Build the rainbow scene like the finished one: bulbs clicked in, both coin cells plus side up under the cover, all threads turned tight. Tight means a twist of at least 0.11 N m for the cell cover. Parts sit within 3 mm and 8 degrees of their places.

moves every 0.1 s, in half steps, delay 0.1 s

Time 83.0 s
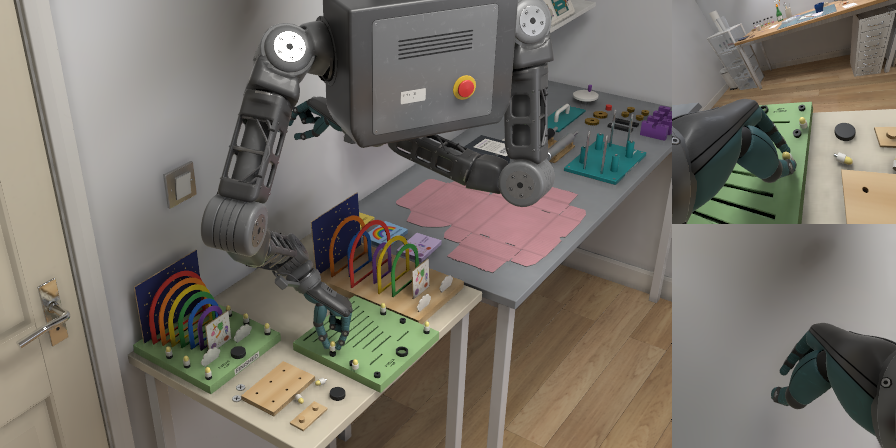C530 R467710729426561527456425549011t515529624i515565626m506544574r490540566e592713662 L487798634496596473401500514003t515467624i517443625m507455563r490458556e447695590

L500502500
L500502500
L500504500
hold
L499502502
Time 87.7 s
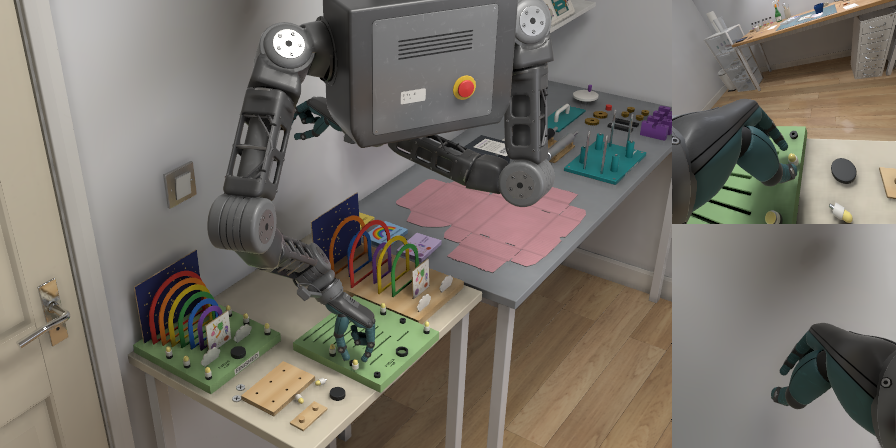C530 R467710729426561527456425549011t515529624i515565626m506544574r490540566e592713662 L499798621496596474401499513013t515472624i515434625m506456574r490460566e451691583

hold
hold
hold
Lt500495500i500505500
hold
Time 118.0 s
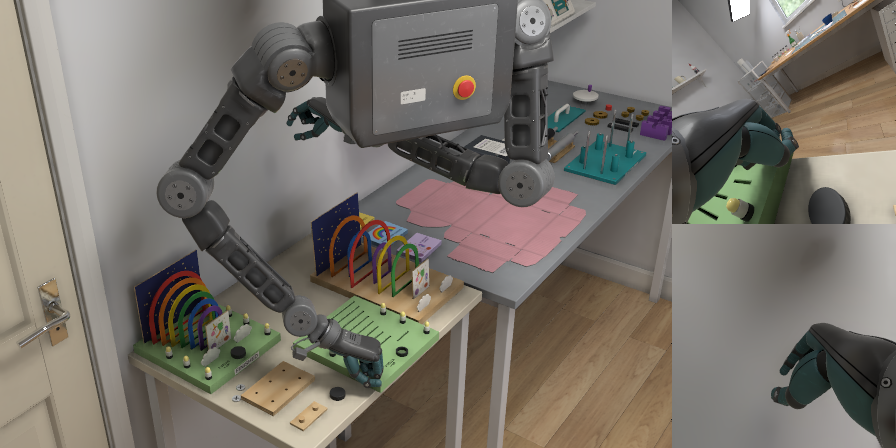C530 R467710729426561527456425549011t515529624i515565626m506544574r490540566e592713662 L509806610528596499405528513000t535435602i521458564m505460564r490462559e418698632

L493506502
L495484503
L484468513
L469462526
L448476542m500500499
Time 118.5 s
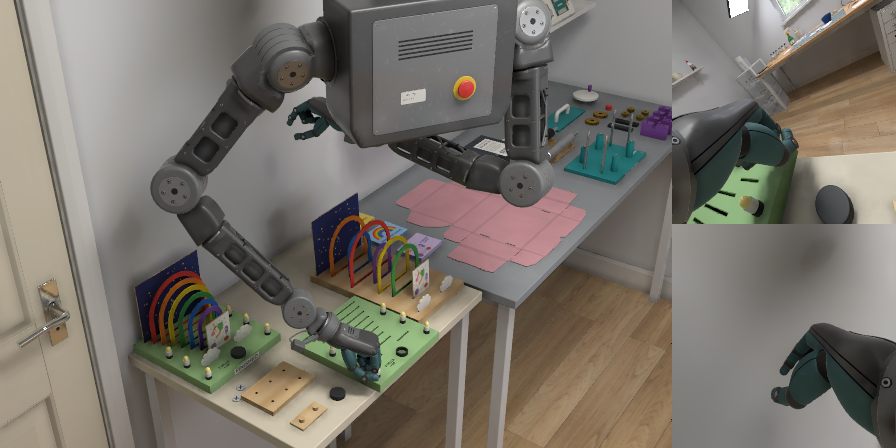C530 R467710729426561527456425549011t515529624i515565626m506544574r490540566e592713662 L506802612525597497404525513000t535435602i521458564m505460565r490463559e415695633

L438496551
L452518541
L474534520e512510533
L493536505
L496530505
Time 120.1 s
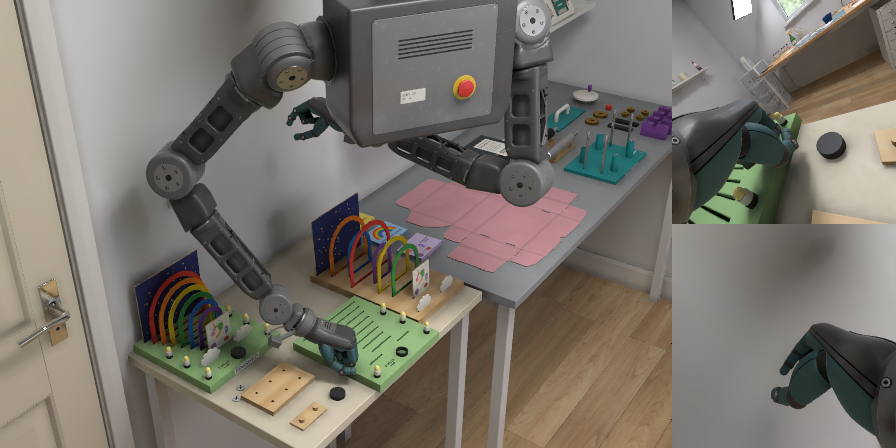C530 R467710729426561527456425549011t515529624i515565626m506544574r490540566e592713662 L496806620527596498405527514000t535435602i521458564m506460564r490462559e412693643

L488468511
L474462523
L454478535
L446496544m499500500
L459520534
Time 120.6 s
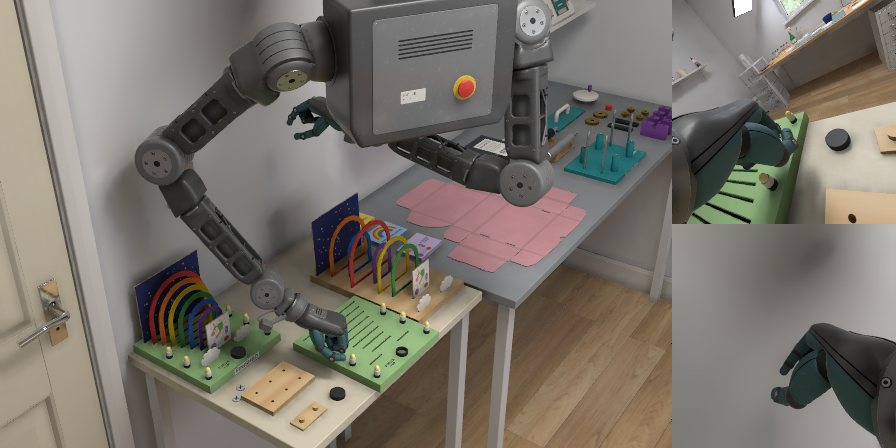C530 R467710729426561527456425549011t515529624i515565626m506544574r490540566e592713662 L489800626525597497404525513000t535435602i521458564m506460564r490463559e407686647

L482534516e512514502
L496536502
L494528501
L495522503
L493526502m501500500
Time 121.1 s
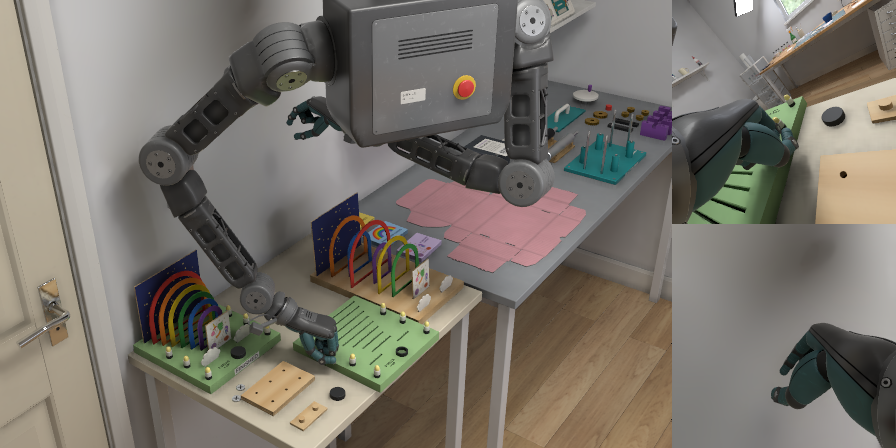C530 R467710729426561527456425549011t515529624i515565626m506544574r490540566e592713662 L485806629526596496404526513000t535435602i521458564m505460564r490462559e408688649

L492528504
L492530504m501500500e512516494
Le511514496
hold
Lm500501500
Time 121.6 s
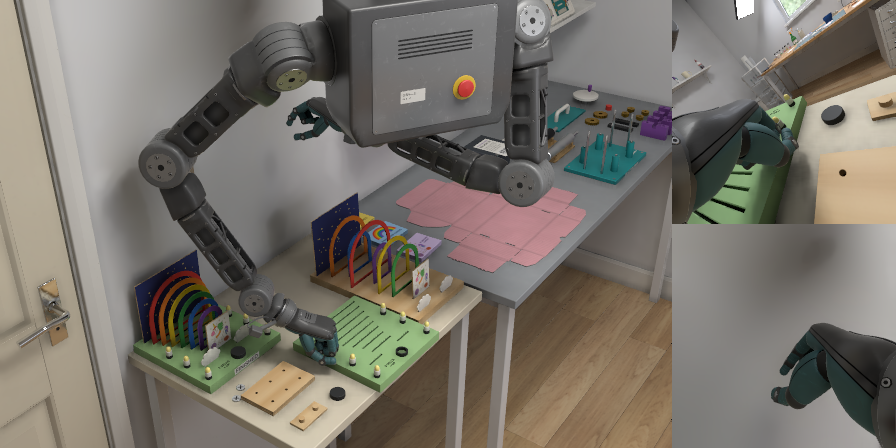C530 R467710729426561527456425549011t515529624i515565626m506544574r490540566e592713662 L485806629527596498405527514000t535435602i521458564m506459564r490462559e408688647

hold
L492524504
L496506502
L499482502m500501499r501500500
L507454511496496502500
L521436525497494500500
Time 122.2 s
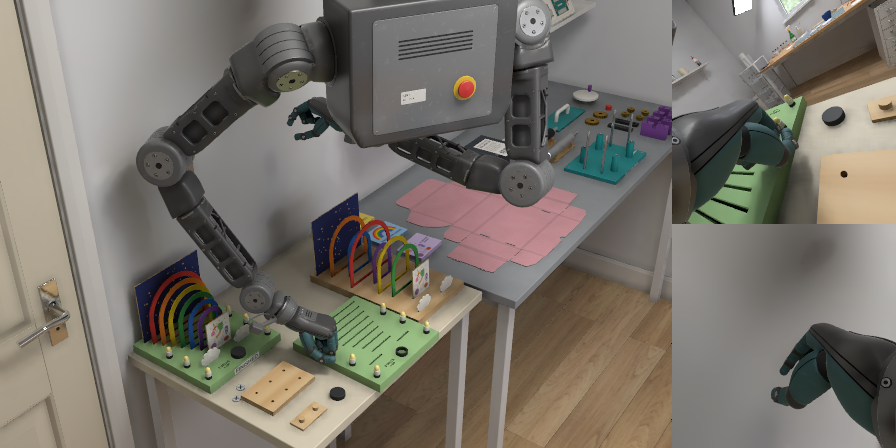C530 R467710729426561527456425549011t515529624i515565626m506544574r490540566e592713662 L485804629525597497404525513000t535435602i521458564m505460564r490462559e407687647

L542452547497490500500r499500500
L563476572500486500500m500499501r499500500
L573494585500482500500
L574498586500482500500
L573500588500484500500
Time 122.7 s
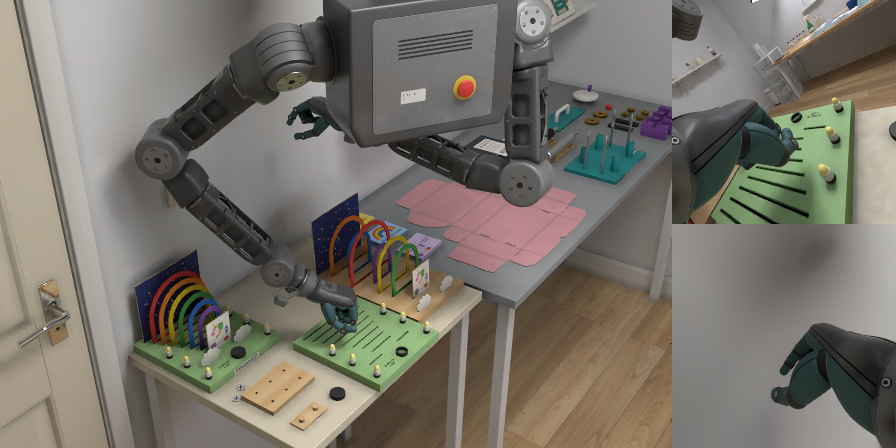C530 R467710729426561527456425549011t515529624i515565626m506544574r490540566e592713662 L498796645525597499403525502000t535435602i521458564m505460564r490462559e406685650

L573502588500484500500
L565514579500484500500
L555528565500486500500
L536544542501490498500
L516550521
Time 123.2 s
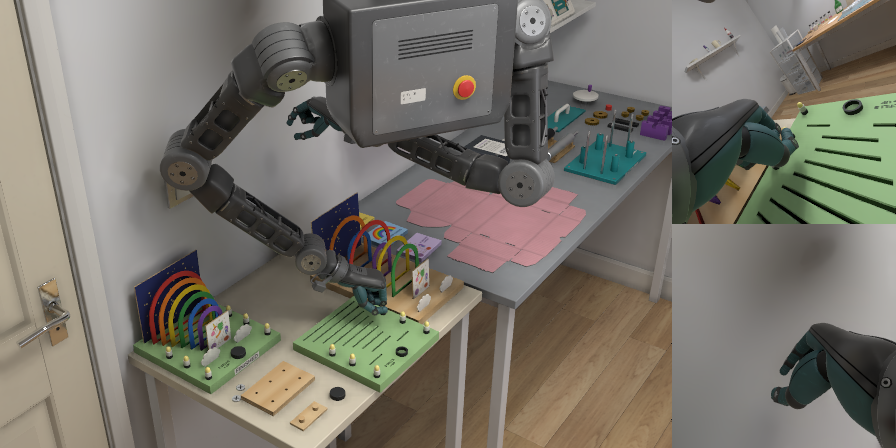C530 R467710729426561527456425549011t515529624i515565626m506544574r490540566e592713662 L515800665525597502404525489000t535435602i521458564m505459564r490462559e416694656

L502544504502498501500
L497532503
L497522500
L491526498499500502500
L491528498
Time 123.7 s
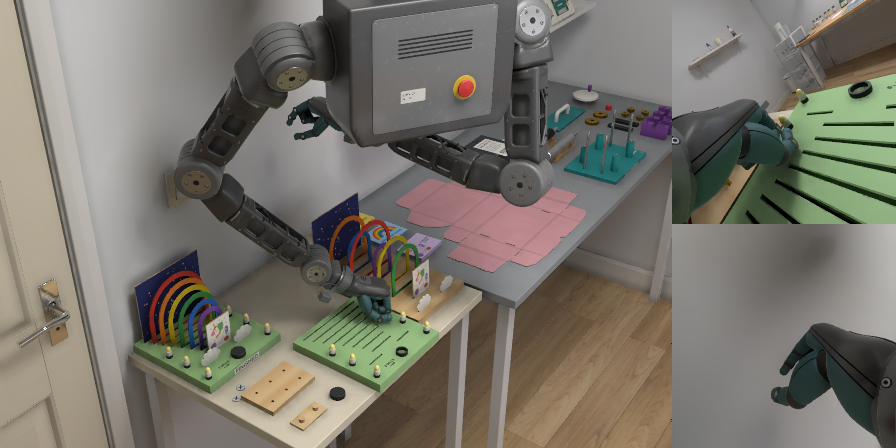C530 R467710729426561527456425549011t515529624i515565626m506544574r490540566e592713662 L516806667526596504404526488000t535435602i521458564m505459563r490462558e422699656

L490530497m500501501
hold
hold
hold
L487532497m501500501r500500501
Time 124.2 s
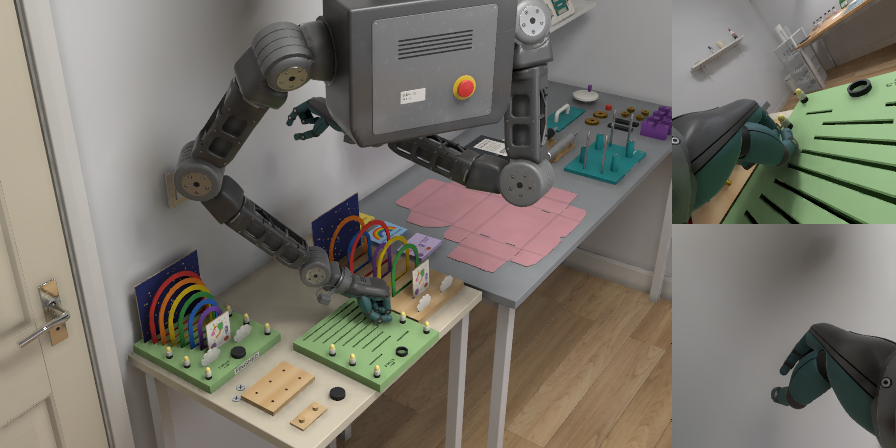C530 R467710729426561527456425549011t515529624i515565626m506544574r490540566e592713662 L516807666527596505405528488000t535435602i521458564m505460564r490462558e422699655

L485534496
L484534495
hold
hold
L493508497
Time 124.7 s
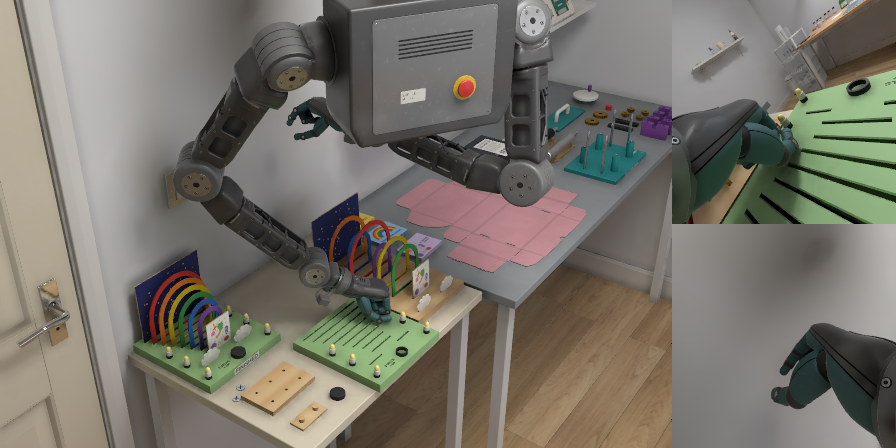C530 R467710729426561527456425549011t515529624i515565626m506544574r490540566e592713662 L516807666527596506405528489000t535435602i521458564m506460564r490462559e422699654

L500484497492498507500r500501500
L511458493493490502500m500500499
L522438489496480499500
L529454480498472499500
L532476480500468500500
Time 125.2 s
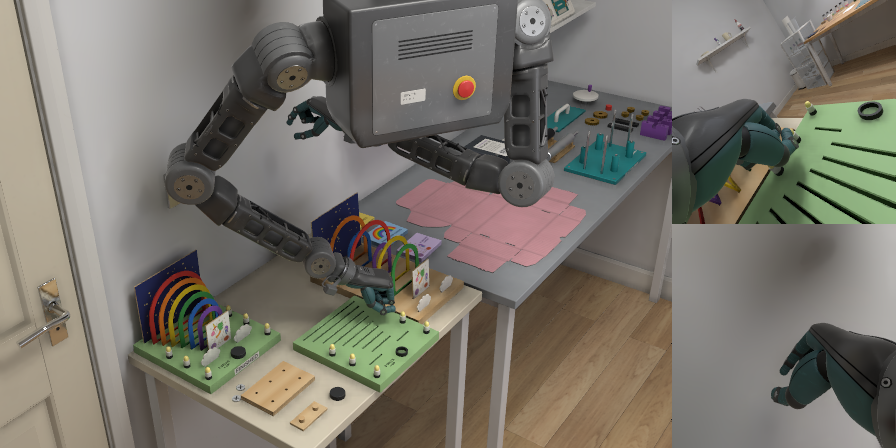C530 R467710729426561527456425549011t515529624i515565626m506544574r490540566e592713662 L518798665525597505406525479000t535435602i521458564m506460564r490463559e418698648

L533490478500466500500
L529498480500464500500
L532514480502462501500
L535530476502462501500
L528540479502470501500
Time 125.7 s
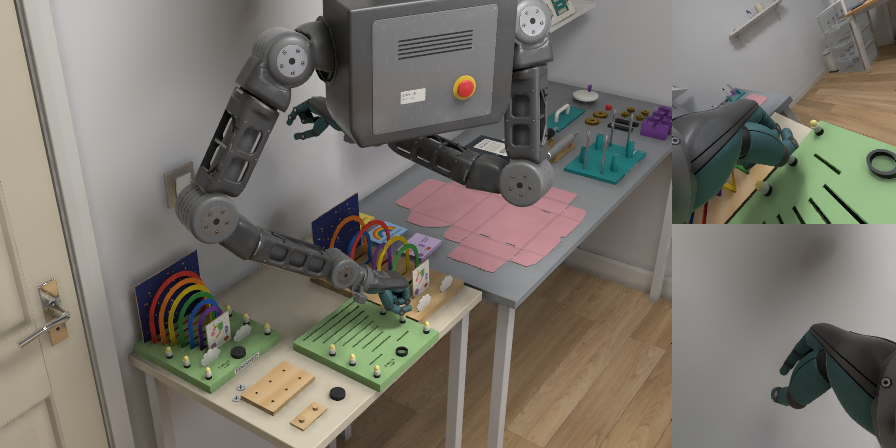C530 R467710729426561527456425549011t515529624i515565626m506544574r490540566e592713662 L526798660522597512417525451000t535435602i521458564m506460564r490463559e430701614

L514546486502482501500
L504542495500492500500
L501534498
L498526499
L494530495499500502500r500499500
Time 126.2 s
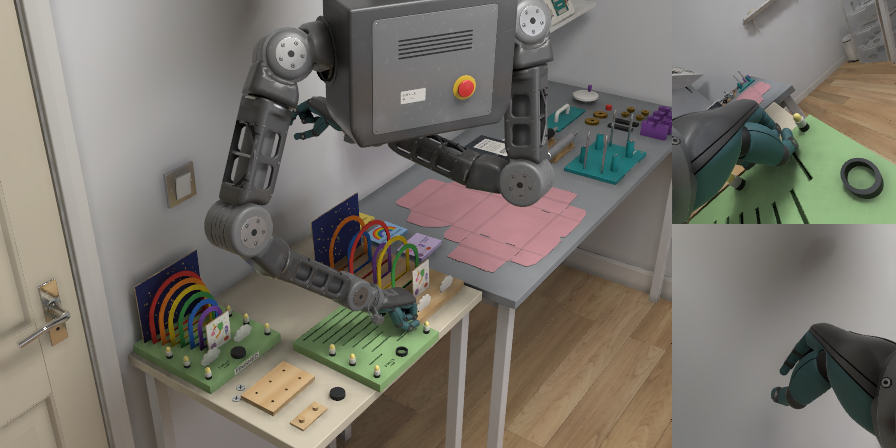C530 R467710729426561527456425549011t515529624i515565626m506544574r490540566e592713662 L530806657521597515423526442000t535435602i521458564m505460564r490463559e446703602

L492532491497500503500
L492534491
L493534492
Lr499501501
hold
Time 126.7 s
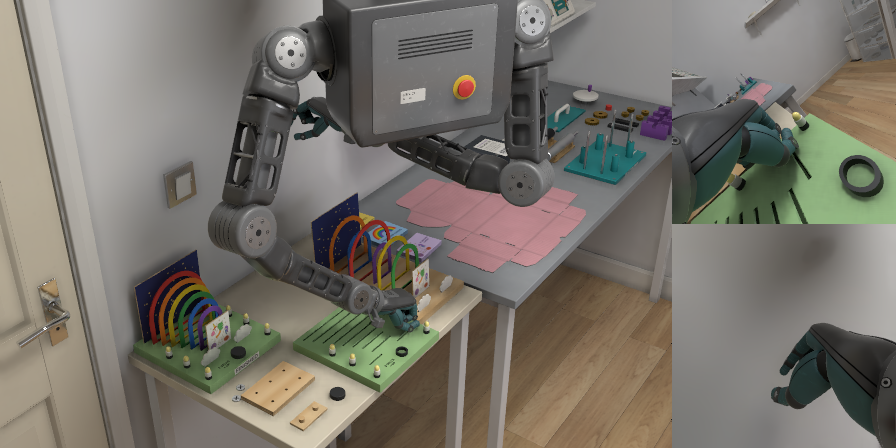C530 R467710729426561527456425549011t515529624i515565626m506544574r490540566e592713662 L530807658520596518423527442000t535435602i521458564m505460563r491462558e448703601

hold
L495508493
L499484494m500501501
L508460493
L519442490
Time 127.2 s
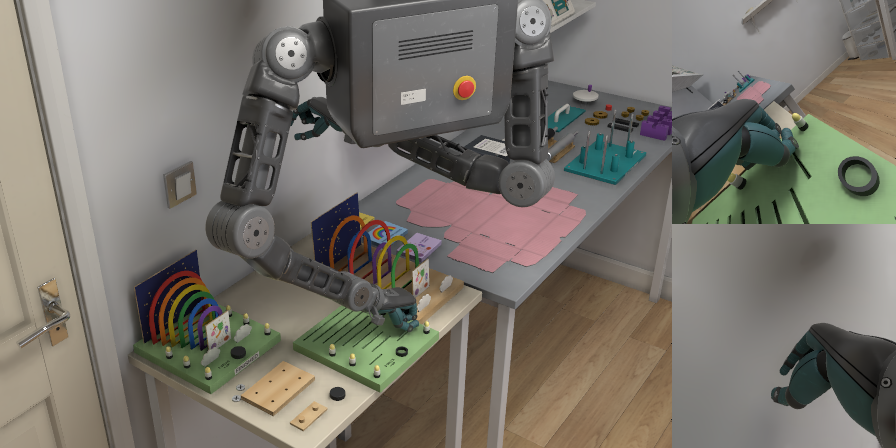C530 R467710729426561527456425549011t515529624i515565626m506544574r490540566e592713662 L529805657519597516423525441000t535435602i521458564m505460564r490462559e447703600

L538452472m500500499
L553472460
L555504457
L543532466
L526546480
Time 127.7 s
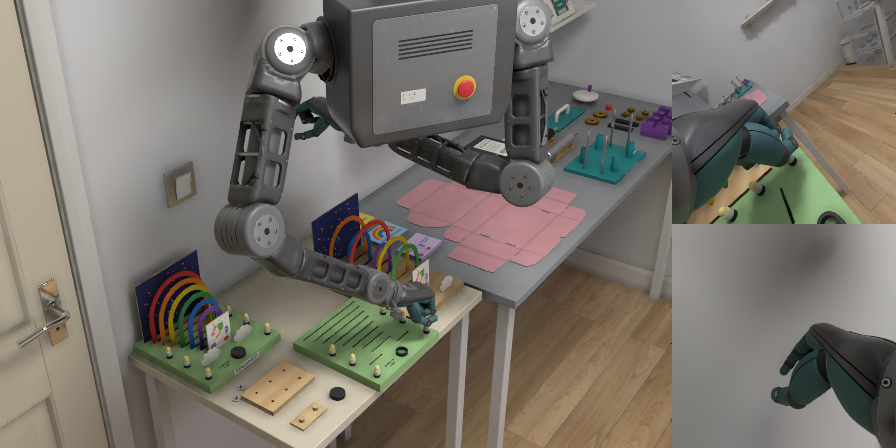C530 R467710729426561527456425549011t515529624i515565626m506544574r490540566e592713662 L540798649519597515423524441000t535435602i521458564m505460564r490463559e453699592

L512544492
L501538498
L497530497
L497524497
L492530494m500499501
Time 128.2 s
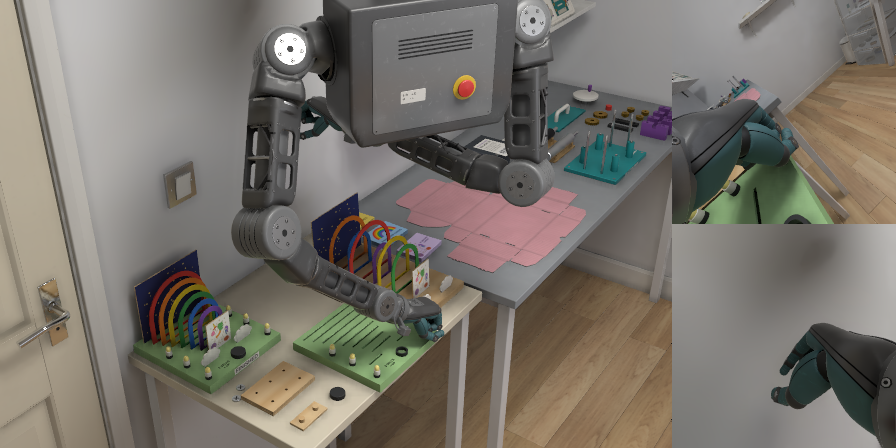C530 R467710729426561527456425549011t515529624i515565626m506544574r490540566e592713662 L543806647520597516423526442000t535435602i521458564m505460563r490463559e460702594

L492534494r501500500
L492534494
hold
L491534492
Lm500500502
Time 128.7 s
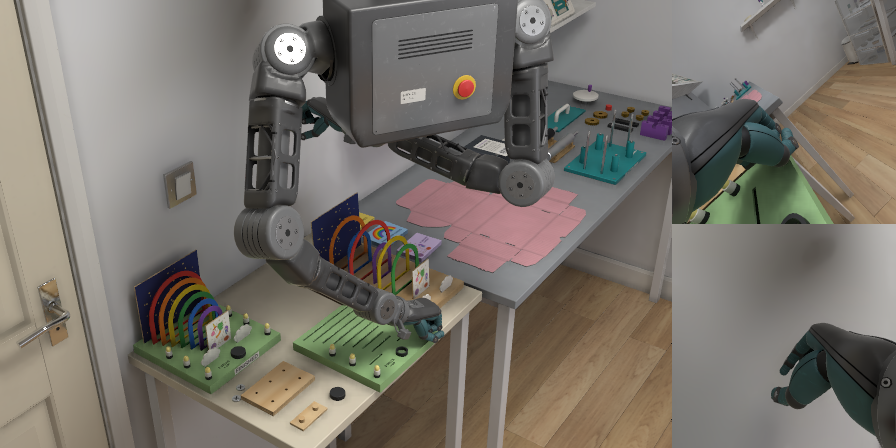C530 R467710729426561527456425549011t515529624i515565626m506544574r490540566e592713662 L543807647520596518423527442000t535435602i521458564m505460563r491462558e461702594

hold
L492530494r499500501
L494508495m501499502
L498486496
L500470500
L502458501r500500499
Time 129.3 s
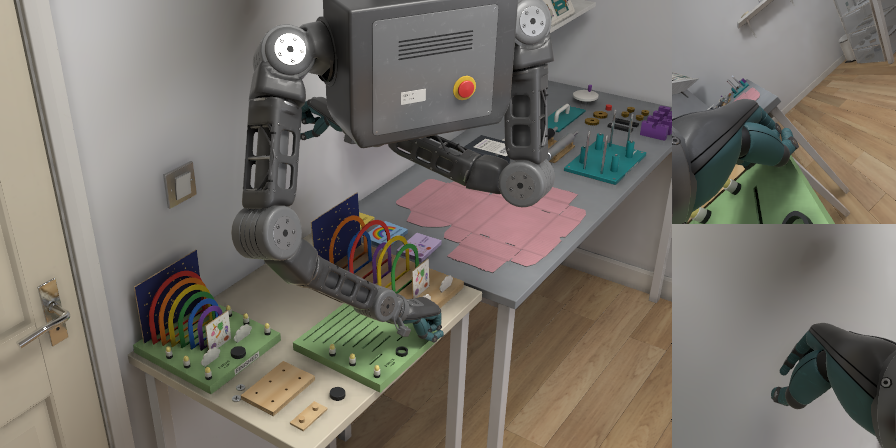C530 R467710729426561527456425549011t515529624i515565626m506544574r490540566e592713662 L542805647519597516423525442000t535435602i521458564m506459565r490462559e460701593

L500464500m499501499
L501470498
L500482500
Lm500500499
hold
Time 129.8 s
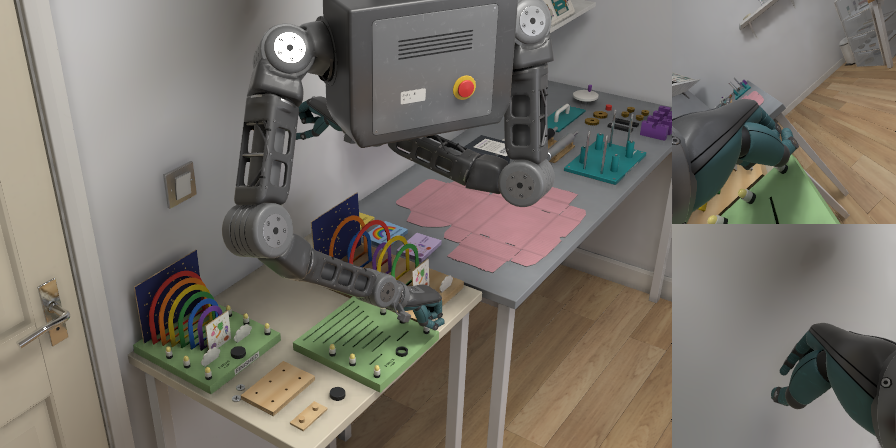C530 R467710729426561527456425549011t515529624i515565626m506544574r490540566e592713662 L542798647519597515423524441000t535435602i521458564m505460564r490462559e457698590

hold
Lt500501502i500503504
Lt499514513i500506526m500500502r500500501
Lt495538523i500488553m501499505r500500503
Lt490560520i498449557m501498507r500499505
Lt481560508i497432535m501499506r500498506
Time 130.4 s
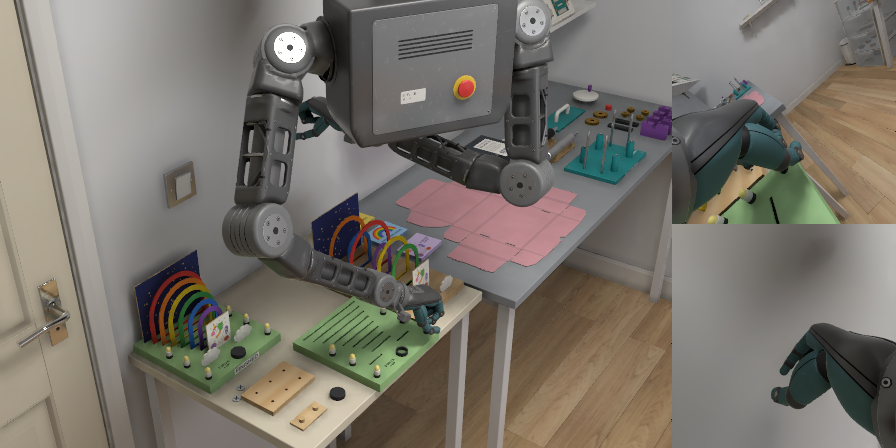C530 R467710729426561527456425549011t515529624i515565626m506544574r490540566e592713662 L542798647519597515423524441000t533460621i520459605m506459567r490462561e457698590

Li496449506m500498505
Lt490520496i496478496m500498504
hold
hold
hold
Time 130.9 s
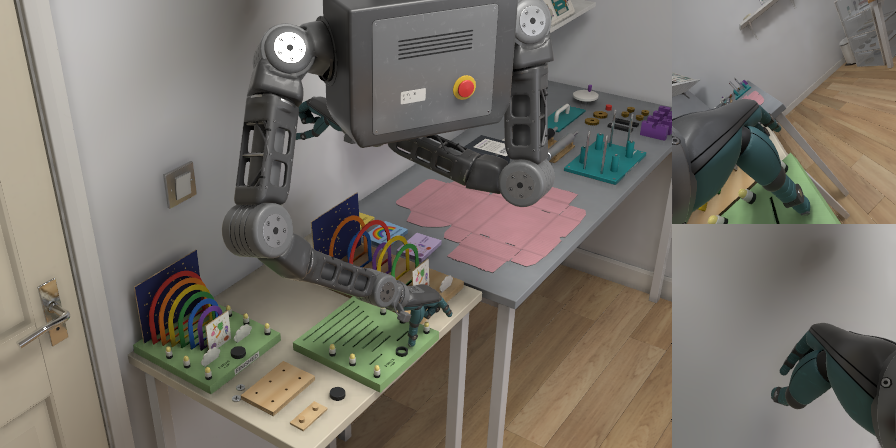C530 R467710729426561527456425549011t515529624i515565626m506544574r490540566e592713662 L542798647519597515423524441071t515512623i515395624m506457574r490460566e457698590

L475490493499500502500t500489501i500515501
L446480484497500503500i500516500
L413482474496500505500t500487500i500514496
L401492469496500505500t500490495i501514482
L393500467496500505500t500488489i501511484
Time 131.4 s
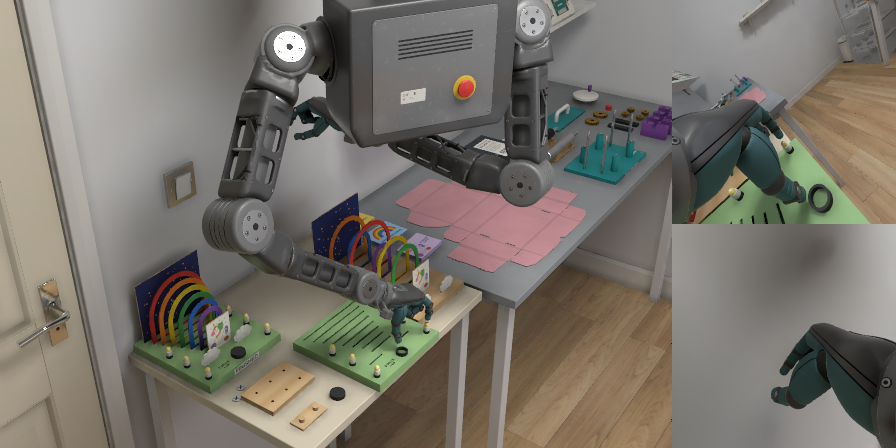C530 R467710729426561527456425549011t515529624i515565626m506544574r490540566e592713662 L530795643517598513422521441049t516499624i515413622m506456575r490460566e448694588

L390502467495500506500t500488484i501509489
L390500467495500506500t501490487i501509498
L392500469495500506500t501488492i500505499
L391500466496500505500t500492498
L391502466498500506500t500498499i501504499m500500499
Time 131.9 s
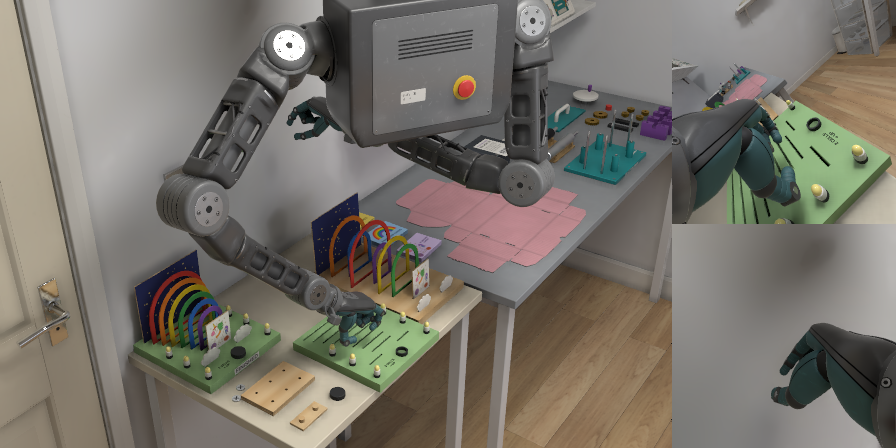C530 R467710729426561527456425549011t515529624i515565626m506544574r490540566e592713662 L502794635512599509421515440022t517480607i517429608m506456575r490460566e430682587

L390502467497500507500t500501500i500502500m500500499
L393500467495500506500t500499500m499500500
L392500469495500506500m500500501
L391502466495500506500t500499499i500501500m500500501
L390502467495500506500t501497499i501504499m500500497r500499498
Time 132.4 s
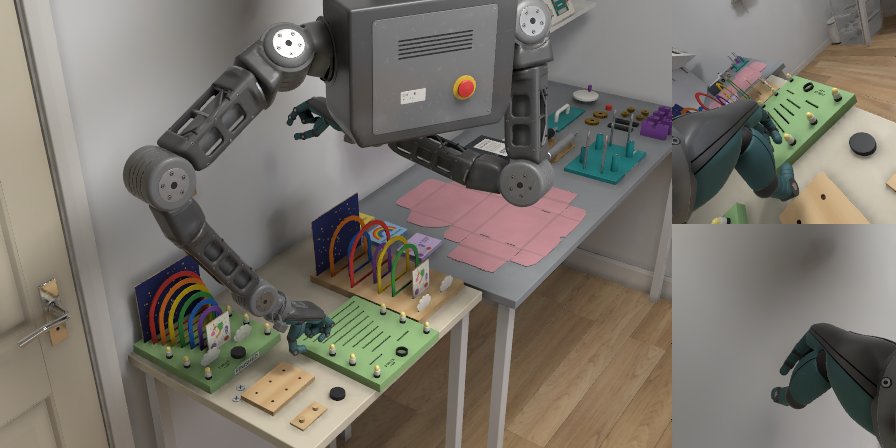C530 R467710729426561527456425549011t515529624i515565626m506544574r490540566e592713662 L473794626507600505420509440019t516477607i517431607m506456574r490460566e416670589

L390500467495500506500t501499500i500500501m500500499r500500501
L392500469497500507500i500498500m500500501r500500501
L394504468496500505500m500500502
L403520470496500505500i500499500
L415540475496500505500
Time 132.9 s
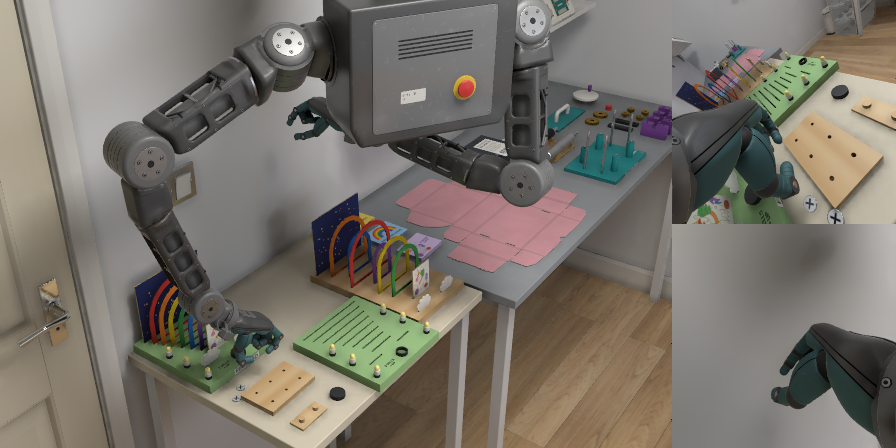C530 R467710729426561527456425549011t515529624i515565626m506544574r490540566e592713662 L446795618503600501420503440018t517476607i517430607m506457574r490460566e407661594

L445556482496500505500
L471558492
L491538498
L497516497
L498502499
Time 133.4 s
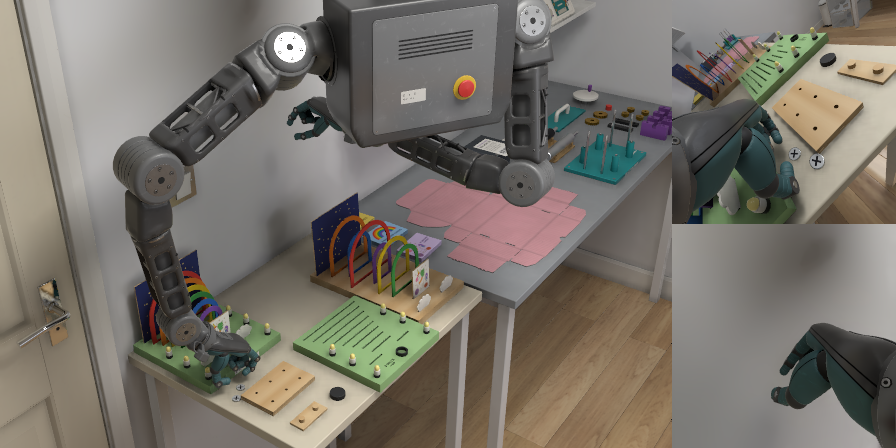C530 R467710729426561527456425549011t515529624i515565626m506544574r490540566e592713662 L435806614501600499420500440018t517476607i517430608m506457574r490460566e410669596

hold
hold
hold
L507510498
L513520497
L515524497
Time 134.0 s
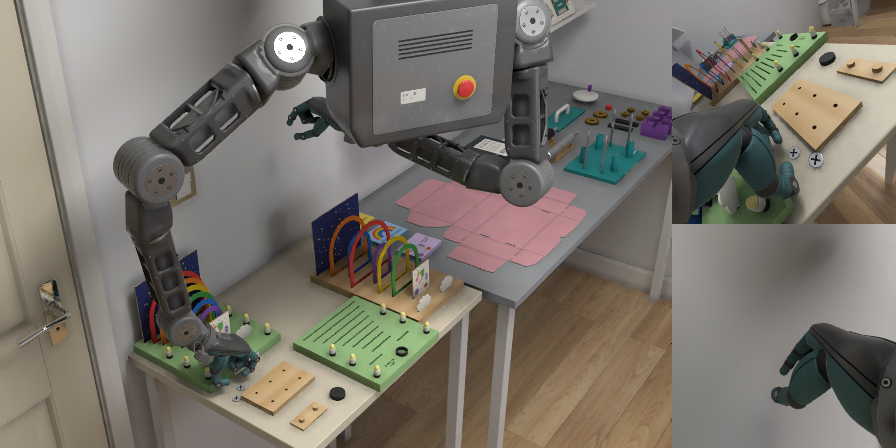C530 R467710729426561527456425549011t515529624i515565626m506544574r490540566e592713662 L435807614500600499420500440018t517476607i517430608m506457574r490460566e411670596

L510520498
L506516499
L503514500
hold
hold
